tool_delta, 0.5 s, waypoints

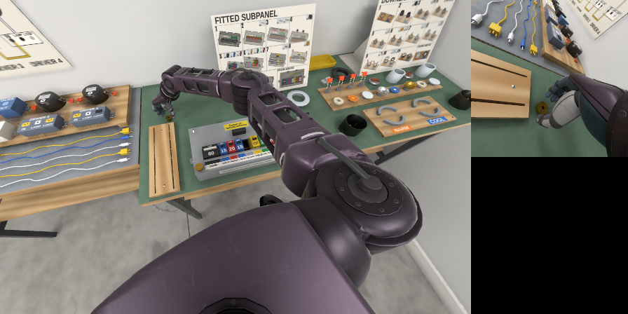R -285 496 462, 0 100 0, -96 0 27, 36, tips 13 15 104, 18 64 105, 3 63 105, -10 64 102, -23 65 92. Base. Camera 1377, 0 88 47, 100 0 0

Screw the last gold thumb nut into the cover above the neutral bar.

R500500518500500500501t500500500l500500500
